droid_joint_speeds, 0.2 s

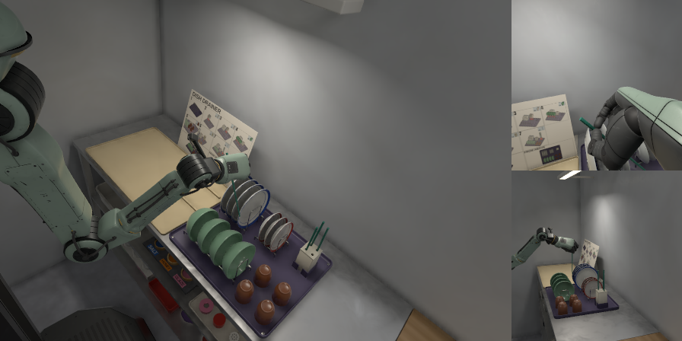R joints 24 4 130 32 -81 26, 594 -44 1092, 39 58 -72, 89 -43 14, 0, tips 23 44 129, 26 64 131, 8 53 80, -13 50 71. Torso joints 704. Base. Camera 60 -622 1729, 59 51 -63, 74 -65 16

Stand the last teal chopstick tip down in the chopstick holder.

[0.63, 0.23, -0.41, 0.63, 0.07, -0.13, 1.00, 0.000, 0.000, 0.000, 0.000, 0.000, 0.000, 0.000, 0.000, 0.000, 0.000, 0.000, 0.000, 0.000, 0.000, 0.000, 0.00]
